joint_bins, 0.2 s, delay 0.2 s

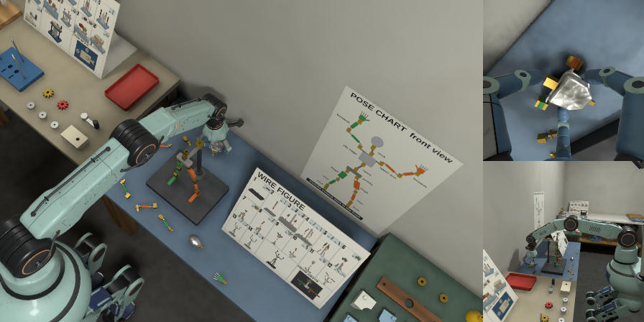R joints 4 65 47 -4 52 158, 665 -73 677, 9 -8 -99, -94 -34 -5, 61, tips 0 -38 140, 33 19 140, -33 19 140. Torso joints 186. Base. Camera -12 -539 2192, 40 21 -89, 62 -78 9

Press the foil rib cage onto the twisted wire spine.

128 128 128 128 128 128 91 128 129 126 128 129 128 128 128 128 128 128 128 128
